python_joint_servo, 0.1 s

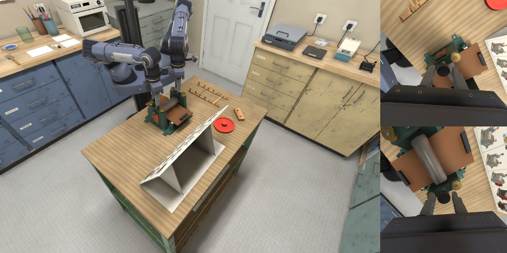R joints 2 54 52 56 -56 98 -52, 578 -87 182, 0 -1 -100, 100 1 0, 39. L joints -23 37 3 73 -20 79 106, 515 62 182, 0 -1 -100, 97 -25 0, 39. Torso joints 481. Base. Camera 1276 -287 777, -58 34 -74, 47 88 4
right.servo_j([0.037, 0.943, 0.907, 0.984, -0.975, 1.703, -0.909])
right.gripper.move(0.039)
left.servo_j([-0.398, 0.644, 0.050, 1.276, -0.345, 1.380, 1.850])
left.gripper.move(0.039)
torso.move(0.481)
base.move(0.000, 0.000, 0.000)

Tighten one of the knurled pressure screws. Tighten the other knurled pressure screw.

right.servo_j([0.053, 0.959, 0.962, 0.982, -1.015, 1.725, -1.228])
right.gripper.move(0.019)
left.servo_j([-0.444, 0.640, -0.027, 1.281, -0.303, 1.368, 2.163])
left.gripper.move(0.019)
torso.move(0.480)
